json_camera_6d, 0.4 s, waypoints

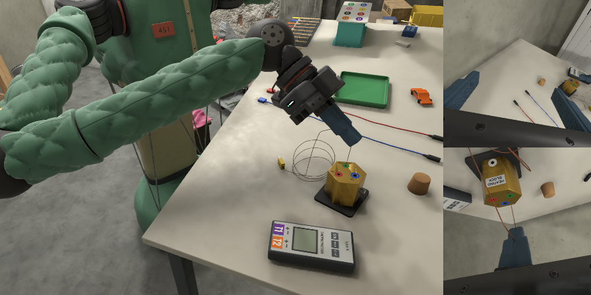R 216 -18 548, 65 76 -9, 66 -50 56, 0. L 475 -329 626, 13 91 -40, -99 14 -1, 110. Camera 1367, -6 -78 -63
{"right": {"position": [0.216, -0.018, 0.548], "rotation": [-0.384, 0.421, 0.822, 0.658, -0.500, 0.563], "gripper": 0.000}, "left": {"position": [0.475, -0.329, 0.626], "rotation": [-0.046, -0.397, -0.917, -0.990, 0.137, -0.010], "gripper": 0.110}}

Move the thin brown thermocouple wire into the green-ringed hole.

{"right": {"position": [0.216, -0.014, 0.552], "rotation": [-0.382, 0.422, 0.822, 0.658, -0.500, 0.563], "gripper": 0.000}, "left": {"position": [0.475, -0.329, 0.626], "rotation": [-0.047, -0.397, -0.916, -0.990, 0.138, -0.010], "gripper": 0.110}}
